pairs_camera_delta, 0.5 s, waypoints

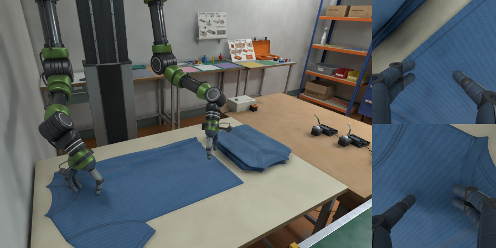R -339 223 794, -1 93 38, -97 -11 23, 59, tips 0 -39 146, 12 38 147, -12 38 147. L 110 119 1021, 1 91 41, -28 39 -88, 60, tips 0 39 146, 12 -38 147, -12 -38 147. Base. Camera 623, 2 -90 -44

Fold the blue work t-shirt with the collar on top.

R: position x=-29 y=+51 z=-46 rotation rx=+2.3 ry=+31.6 rz=+15.9 grip=+1 thumb thumb_x=+0 thumb_y=+0 thumb_z=+0 | L: position x=+33 y=+40 z=-19 rotation rx=+2.7 ry=-32.6 rz=-13.6 grip=+1 thumb thumb_x=+0 thumb_y=+0 thumb_z=+0 index index_x=+0 index_y=+0 index_z=+0 middle middle_x=+0 middle_y=+0 middle_z=+0
